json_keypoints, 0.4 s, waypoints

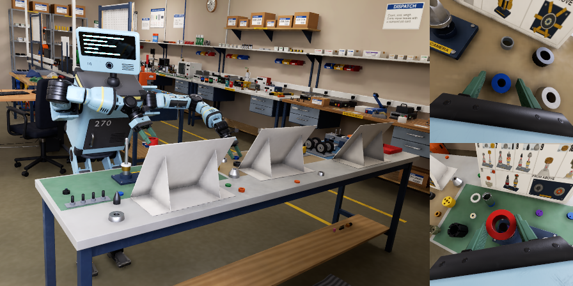R 569 14 1003, 60 34 -73, 49 -87 0, 57. L 521 620 838, 67 12 -73, 17 -98 0, 66. Base. Camera 2021 -787 1438, -75 61 -25, 61 78 9
{"right": {"points": [497.5, -25.9, 1090.2, 550.2, 47.8, 1002.7, 587.9, -18.8, 1002.8]}, "left": {"points": [440.5, 606.1, 925.6, 528.5, 578.0, 837.8, 513.5, 662.3, 837.6]}, "base": [0.0, 0.0, 0.000]}

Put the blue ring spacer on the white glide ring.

{"right": {"points": [496.1, -26.4, 1044.3, 551.7, 43.1, 957.3, 584.5, -14.8, 957.4]}, "left": {"points": [439.7, 605.5, 923.6, 527.9, 577.6, 836.0, 512.9, 661.8, 835.9]}, "base": [-0.2, -0.1, 0.000]}
